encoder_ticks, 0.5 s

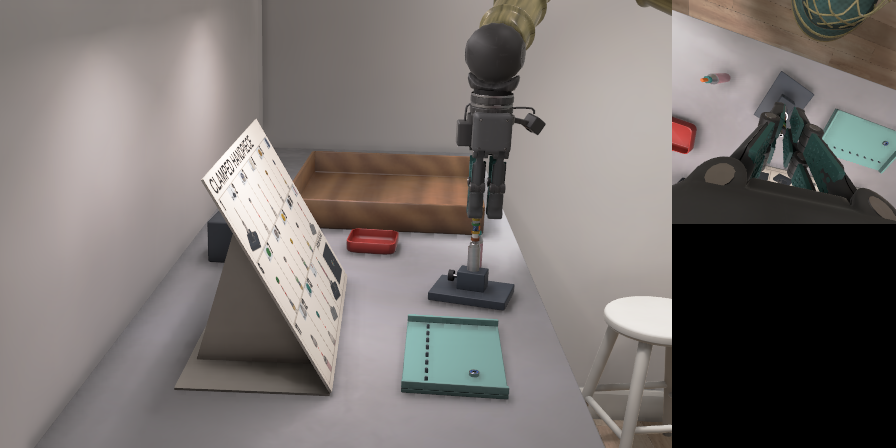R joints 135 60 37 127 -80 -69 -109, 577 -312 151, 0 -1 -100, 26 97 -1, 10. Torso joints 645. Camera 1080 918 497, -21 -94 -28, -98 21 2
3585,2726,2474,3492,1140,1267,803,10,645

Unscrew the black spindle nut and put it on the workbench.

3574,2746,2490,3489,1134,1247,337,7,646
